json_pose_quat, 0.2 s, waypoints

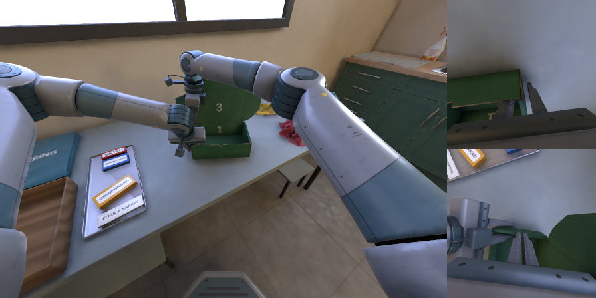R 686 137 109, -2 14 -99, 100 7 -1, 6. L 644 139 27, 47 3 -88, -6 100 0, 32. Base. Head 0 43. Camera 142 2 497, 73 0 -69, 0 -100 0
{"right": {"position": [0.686, 0.137, 0.109], "rotation": [0.057, -0.680, -0.729, -0.043], "gripper": 0.006}, "left": {"position": [0.644, 0.139, 0.027], "rotation": [0.241, -0.032, 0.970, 0.005], "gripper": 0.032}, "base": [0.000, 0.000, 0.000], "head": [0.001, 0.749]}

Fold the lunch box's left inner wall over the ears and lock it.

{"right": {"position": [0.684, 0.089, 0.143], "rotation": [0.077, -0.678, -0.728, -0.070], "gripper": 0.012}, "left": {"position": [0.628, 0.140, 0.061], "rotation": [0.243, -0.032, 0.969, 0.005]}}
